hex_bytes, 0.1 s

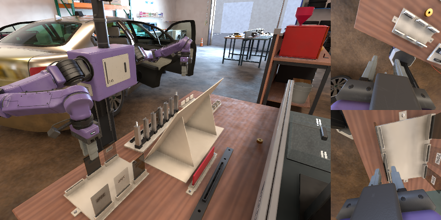R -272 429 508, 0 100 1, 83 1 -56, 30. L 139 355 1302, 0 100 0, -33 0 -94, 46. Base. Camera 537, 0 45 89, 100 1 0

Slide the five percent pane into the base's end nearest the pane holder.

7FA804829800800800AF7800800800800800800836800800800
